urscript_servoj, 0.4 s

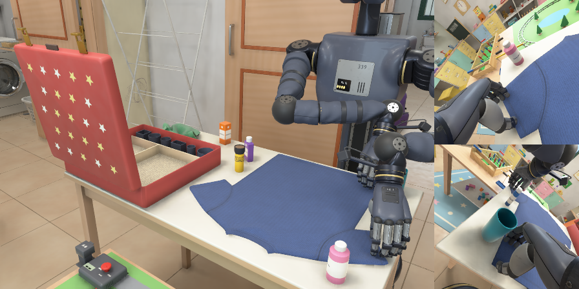R joints 66 -15 -97 104 32 -108 107, 324 182 16, 0 0 -100, 100 8 0, 47, tips 14 16 124, 21 78 126, 4 78 125, -12 78 122, -27 80 109. L joints 59 45 -66 95 34 -79 72, 621 265 16, 1 0 -100, -92 -40 -1, 46, tips 15 -16 125, 21 -77 126, 4 -78 125, -12 -78 122, -27 -80 109. Torso joints 581. Base. Camera 1358 400 533, -72 -58 -38, -63 78 0
servoj([1.1581, -0.2572, -1.6949, 1.8127, 0.5661, -1.8844, 1.8723]) # right
rq_move(131) # right
set_thumb([0.014, 0.016, 0.124]) # right
set_index([0.021, 0.078, 0.126]) # right
set_middle([0.004, 0.078, 0.125]) # right
set_ring([-0.012, 0.078, 0.122]) # right
set_little([-0.027, 0.080, 0.109]) # right
servoj([1.0368, 0.7810, -1.1586, 1.6562, 0.5938, -1.3858, 1.2488]) # left
rq_move(133) # left
set_thumb([0.015, -0.016, 0.125]) # left
set_index([0.021, -0.077, 0.126]) # left
set_middle([0.004, -0.078, 0.125]) # left
set_ring([-0.012, -0.078, 0.122]) # left
set_little([-0.027, -0.080, 0.109]) # left
set_torso([0.581])
set_base([0.000, 0.000, 0.0000])

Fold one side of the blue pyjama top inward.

servoj([1.1577, -0.2528, -1.6971, 1.8030, 0.5652, -1.8728, 1.8658]) # right
rq_move(153) # right
set_thumb([0.016, 0.020, 0.124]) # right
set_index([0.021, 0.074, 0.125]) # right
set_middle([0.004, 0.073, 0.125]) # right
set_ring([-0.012, 0.073, 0.122]) # right
set_little([-0.027, 0.075, 0.109]) # right
servoj([1.0332, 0.7763, -1.1609, 1.6372, 0.5968, -1.3724, 1.2407]) # left
rq_move(157) # left
set_thumb([0.015, -0.021, 0.124]) # left
set_index([0.021, -0.074, 0.125]) # left
set_middle([0.004, -0.073, 0.125]) # left
set_ring([-0.012, -0.073, 0.122]) # left
set_little([-0.027, -0.075, 0.109]) # left
set_base([0.000, 0.000, -0.0004])
